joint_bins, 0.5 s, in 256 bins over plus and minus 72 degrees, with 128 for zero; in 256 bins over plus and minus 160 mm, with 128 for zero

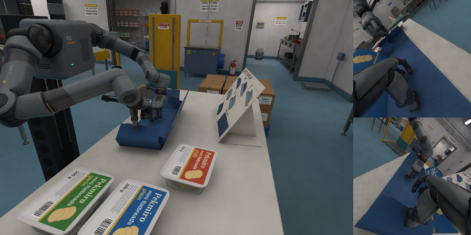R joints 10 52 -11 116 90 -77 -49, 477 -206 99, 2 13 -99, 16 98 13, 27, tips 17 16 107, 27 77 109, 6 44 75, -13 40 66. L joints 48 51 -68 106 87 -47 -40, 481 39 2, 1 -2 -100, 4 100 -2, 29, tips 17 -16 107, 27 -78 109, 6 -44 75, -13 -40 67. Torso joints 714. Base. Camera 716 -944 476, -11 90 -42, 99 13 3

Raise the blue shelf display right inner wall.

127 129 130 127 130 127 126 72 128 128 128 128 128 128 128 128 128 128 128 128 128 128 128 128 128 128 128 84 128 128 128 128 129 129 128 128 128 128 128 128 128 128 128 128
